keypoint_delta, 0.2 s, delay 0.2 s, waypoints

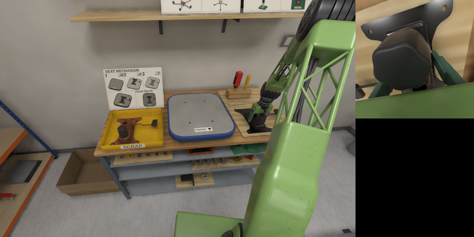R 535 704 718, 0 100 0, -99 0 -11, 77. Base. Camera 1534, 0 69 72, 100 0 0

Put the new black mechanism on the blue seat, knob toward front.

R500484500490501499510501501 B500501500
